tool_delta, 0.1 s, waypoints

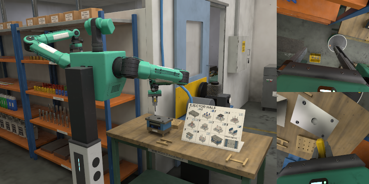R 121 540 1945, 0 100 0, -100 0 0, 15. L -536 131 2058, 0 100 0, 82 0 -58, 110. Base. Camera 773, -1 22 98, 100 4 0

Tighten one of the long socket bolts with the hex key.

R501501513500500496485 L500500500500500500500 B500500500
